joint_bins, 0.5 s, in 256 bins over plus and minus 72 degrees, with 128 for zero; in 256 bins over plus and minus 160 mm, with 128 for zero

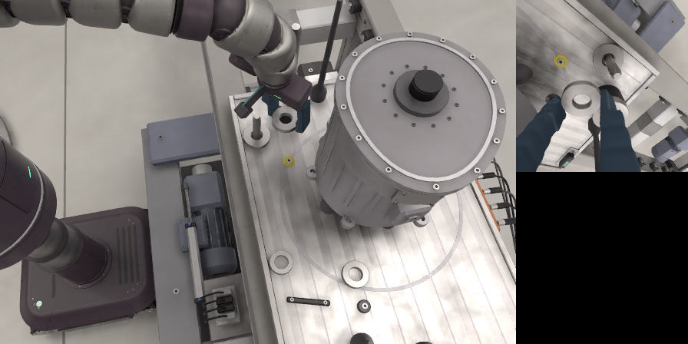R joints -25 24 18 9 3 22 -58, 720 69 119, 9 21 -97, -72 69 8, 64. Torso joints 284. Camera 577 -437 906, 8 41 -91, 98 -19 0

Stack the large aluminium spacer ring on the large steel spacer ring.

129 119 128 141 110 118 144 113 128
